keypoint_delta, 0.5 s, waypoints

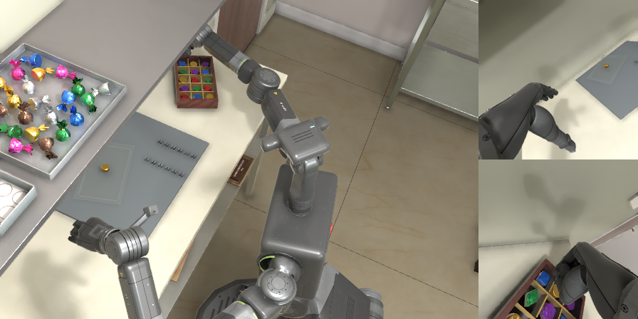R -20 1428 1648, -2 100 4, -32 -4 95, 0, tips 21 44 80, 17 48 124, 6 44 75, -10 40 66, -22 39 60. L -178 1229 693, -2 98 18, 83 11 -54, 96, tips 15 12 123, 21 -106 124, 4 -106 125, -13 -107 122, -28 -104 102. Base. Camera 1495, 11 77 62, 99 -13 0

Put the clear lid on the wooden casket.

R509501452496499490515501491t501500500i500500500m499500501r500500500l500500501 L500500499 B500500500
